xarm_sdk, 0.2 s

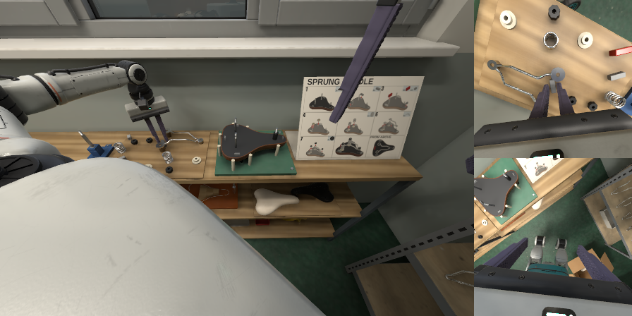R 372 10 353, 0 0 -100, 0 -100 0, 128. L 304 635 39, 0 -1 -100, -97 24 0, 20. Base. Camera 130 53 468, 51 46 -73, 67 -75 0
right.set_servo_cartesian([372.3, 10.1, 352.6, -180.0, 0.0, 0.1])
right.set_gripper_position(850)
left.set_servo_cartesian([303.7, 634.6, 38.8, -179.9, -0.4, -104.2])
left.set_gripper_position(133)
base.move(0.0, 0.0, 0.0)

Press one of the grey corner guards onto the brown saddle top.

left.set_servo_cartesian([303.5, 633.6, 30.2, -180.1, 0.1, -104.2])
